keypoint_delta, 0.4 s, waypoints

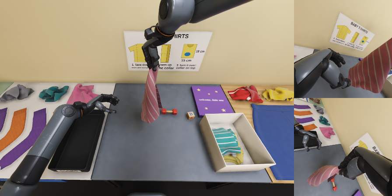R 23 307 440, 11 98 -16, -56 20 80, 0, tips 15 38 124, 24 50 125, 6 51 126, -13 48 121. L -167 519 403, 88 47 -1, -1 -1 -100, 50, tips 17 -13 124, 27 -80 125, 6 -80 125, -16 -81 121. Base. Head 0 49. Camera 748, 0 75 66, 100 0 0

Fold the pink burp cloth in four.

R500500500503499497498501504t507536482i498479489m500487493r500500500 L500500500t500500500i500500500m500500500r500500500 B500500500 E500500
